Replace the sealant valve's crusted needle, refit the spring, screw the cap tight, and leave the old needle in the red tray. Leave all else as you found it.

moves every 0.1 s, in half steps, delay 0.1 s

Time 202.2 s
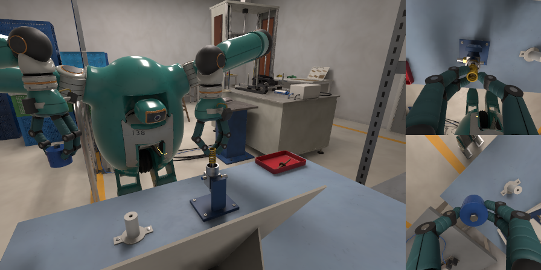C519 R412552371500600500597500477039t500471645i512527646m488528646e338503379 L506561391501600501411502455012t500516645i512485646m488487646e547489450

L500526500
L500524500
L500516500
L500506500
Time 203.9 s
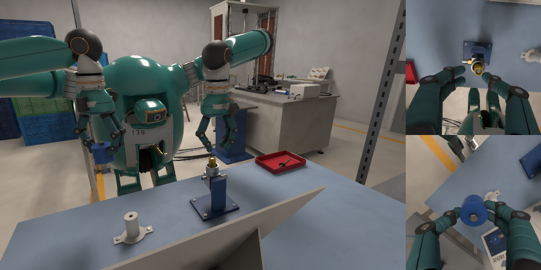C519 R439553377500600500598500481039t500471645i512527646m488528646e363507367 L511556392502600501411502455031t500525645i512477646m488477647e549488452

R602502519500494500500 L597482510499500502500
R602502519500496500500 L597482510i500499500
R601502521498496499500 L595484509
R599502520500496497500 L595484509500500500500e519498538
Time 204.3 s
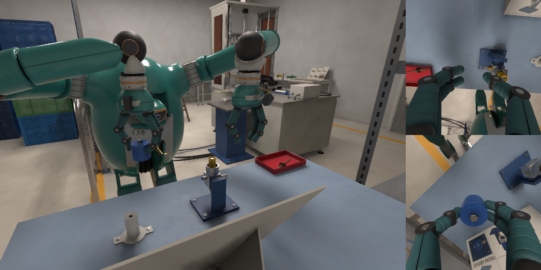C519 R462554382499600500599501485039t500471645i512527646m488528646e388509364 L532552394501600501411501454034t500526645i512475646m488475647e556489463

R599502520500494497500 L593484508
R599502520498494499500 L588482508
R596502520500494500500 L568488508499500502500
R593504518500494500500 L545492505
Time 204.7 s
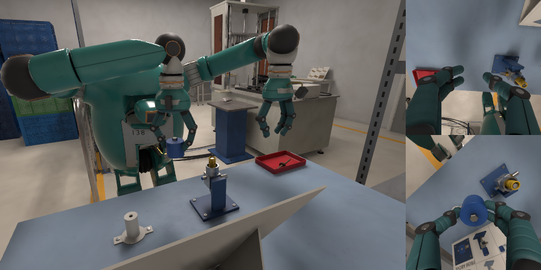C519 R483554386499600500599501489039t500471645i512527646m488528646e409509368 L552549397500600500411500454034t500526645i512475646m488475647e559489470

R589508517500494497500 L522496502
R582508516500494497500
R564506512
R545504510498496499500
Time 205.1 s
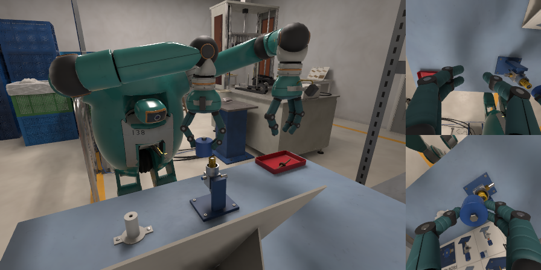C519 R502556391499600500600501493039t500471645i512527646m488528646e428509377 L556548397499600500411499454034t500526645i512475646m488475647e560490471

R522500505
R507500501
hold
hold
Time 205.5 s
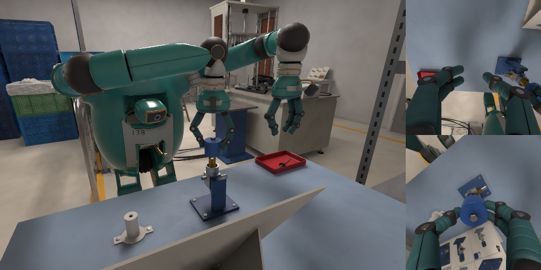C519 R506556391500600500600500494039t500471645i512527646m488528646e433508381 L556548397500600500411500454034t500526645i512475646m488475647e560490471

R498510499
R500524500
R500534500
R500534500
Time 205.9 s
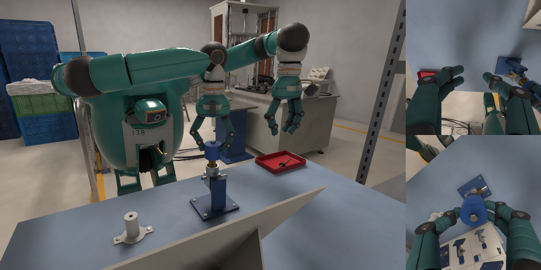C519 R506560391500600500600500494039t500471645i512527646m488528646e433510380 L556548397500600500411500454034t500526645i512475646m488475647e560490471

R500530500
R499524502
R500516500
R500512500
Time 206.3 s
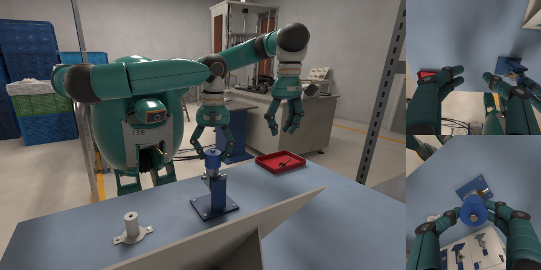C519 R506566392500600500600500494039t500471645i512527646m488527646e433514380 L556548397500600500411500454034t500526645i512475646m488475647e560490471

R500512500
hold
hold
R501502498500546500500
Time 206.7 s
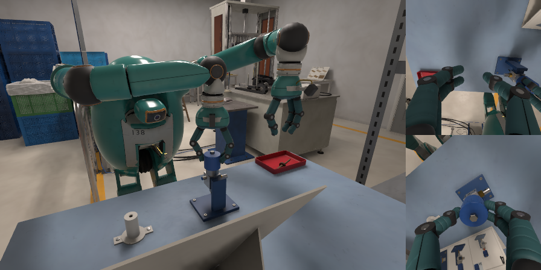C519 R506567392500600500600500494039t500471645i512527646m488527646e432514380 L556548397500600500411500454034t500526645i512475646m488475647e560490471

R501502498500590500500
R501504498500606500500
R501504498500608500500
R501502498500610500500
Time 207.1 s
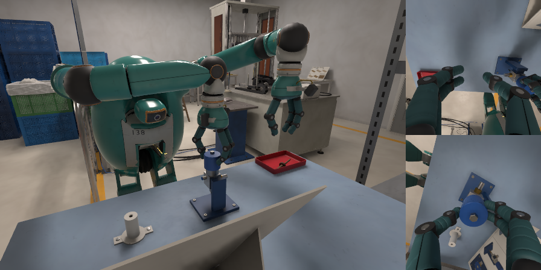C519 R506567392500600500578500437039t500471645i512527646m488527646e432514379 L556548397500600500411500454034t500526645i512475646m488475647e560490471

R501502498500610500500
R501504498500610500500
R501504498500610500500
R500502500500608500500
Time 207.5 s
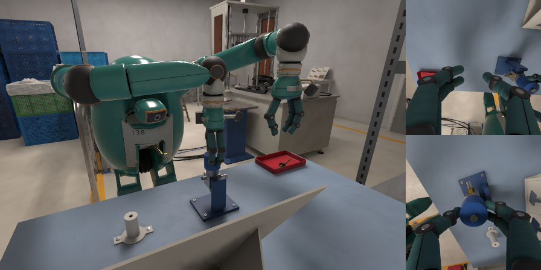C519 R506567392500600500507500400039t500471645i512527646m488527646e432514379 L556548397500600500411500454034t500526645i512475646m488475647e560490471

R500502500500610500500
R500504500500610500500
R500504500500608500500
R500502500500608500500
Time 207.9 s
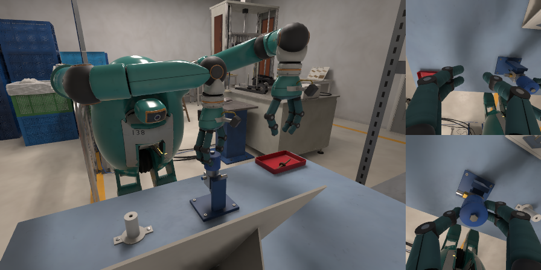C519 R506567391501600500432500426039t500471645i512527646m488527646e432514379 L556548397500600500411500454034t500526645i512475646m488475647e560490471

R500502500502608501500
R500504500502608501500
R500504503499610502500
R500502503499610502500
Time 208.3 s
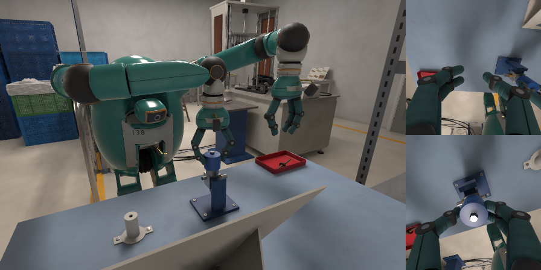C519 R506567391500600500400500498039t500471645i512527646m488527646e432514379 L556548397500600500411500454034t500526645i512475646m488475647e560490471

R500502503500608500500e502508501
R500504503500608500500
R500504503500608500500
R502504501500608500500
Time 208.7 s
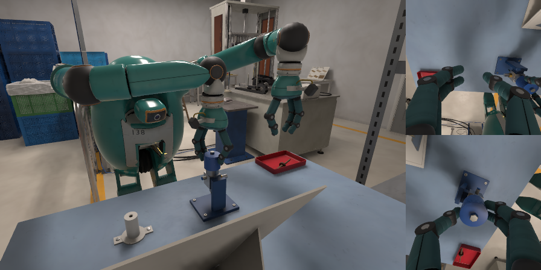C519 R506567391500600500430501571039t500471645i512527646m488527646e432514379 L556548397500600500411500454034t500526645i512475646m488475647e560490471

R502502501502608501500
R503502502502610501500
R503504502500608500500
R503504502500608500500
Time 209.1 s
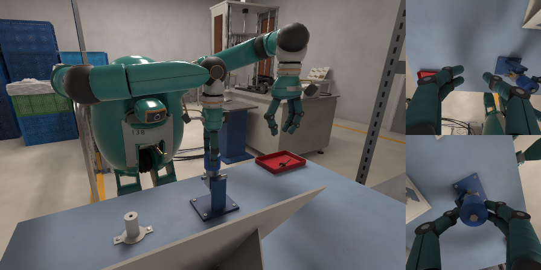C519 R506567391500600500504500600039t500471645i512527646m488527646e432514380 L556548397500600500411500454034t500526645i512475646m488475647e560490471

R503502502500608500500
R504502501500608500500
R503504500500602500500
R503502500500564500500
